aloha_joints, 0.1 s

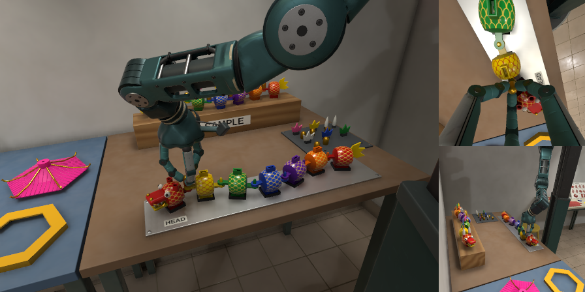R joints -83 28 52 -37 -95 -69, 193 410 852, -1 0 -100, -90 44 1, 12, tips 0 -13 152, 13 8 152, -12 7 152. Torso joints 812. Base. Camera -263 226 1187, 86 19 -47, 19 -98 -5
[-1.456, 0.490, 0.913, -0.646, -1.659, -1.200, 0.08, 0.000, -0.013, 0.152, 0.013, 0.008, 0.152, -0.012, 0.007, 0.152, 0.812, 0.000, 0.000, 0.000]

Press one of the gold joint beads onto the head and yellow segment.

[-1.442, 0.478, 0.912, -0.616, -1.613, -1.191, 0.00, 0.000, 0.006, 0.141, -0.012, -0.008, 0.134, 0.012, -0.006, 0.135, 0.812, 0.000, 0.000, -0.001]
